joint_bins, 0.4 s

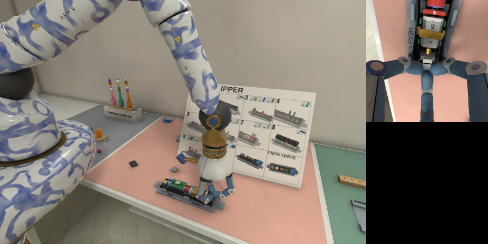R joints 55 52 -10 105 18 23 -55, 263 -406 25, 0 -3 -100, 92 -39 1, 6, tips 0 -15 133, 11 8 133, -4 2 130. Torso joints 579. Base. Camera -147 -520 467, 81 40 -44, 44 -90 -2

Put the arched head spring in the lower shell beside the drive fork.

128 128 128 128 128 128 128 23 128 123 129 132 132 129 123 130 129 128 128 128 128
